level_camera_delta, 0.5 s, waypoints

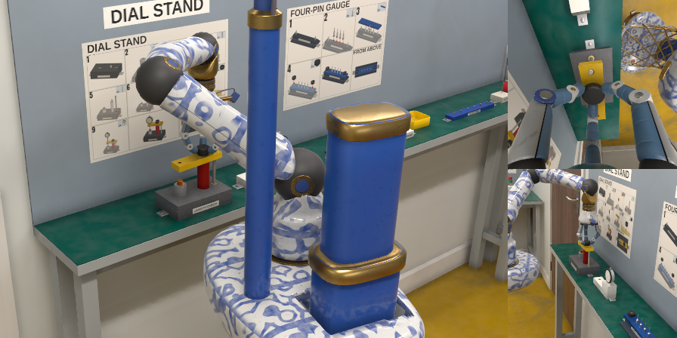R -110 743 1733, 0 100 0, 3 0 -100, 30, tips 0 -22 146, 21 12 146, -20 12 146. Base. Camera 895, 1 42 91, 100 -2 0

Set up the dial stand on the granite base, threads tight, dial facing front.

R500499499500503500503t500499500i502501500m499502500 B500500500
